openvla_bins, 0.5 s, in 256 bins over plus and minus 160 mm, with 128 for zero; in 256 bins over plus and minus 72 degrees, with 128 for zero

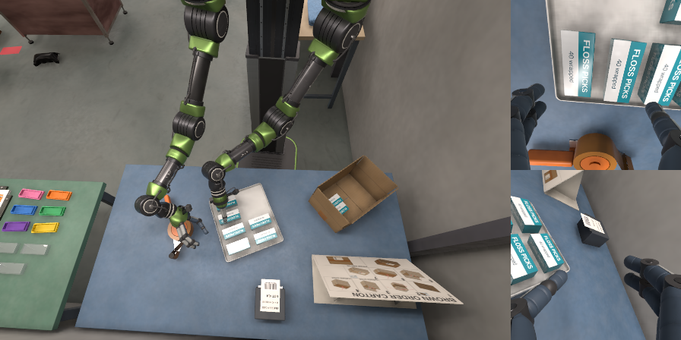R -222 268 922, 69 72 4, -27 32 -91, 68, tips 0 -44 146, 12 42 147, -12 42 147. L -158 169 1063, -9 45 89, 34 85 -40, 121, tips 0 70 145, 12 -69 147, -12 -68 147. Base. Camera 1910, -3 -42 -91

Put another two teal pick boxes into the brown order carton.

128 128 128 128 128 128 139 128 128 128 128 128 128 128 128 128 129 136 147 128 128 128 255 128 128 128 128 127 128 128 127 128 128 128 128
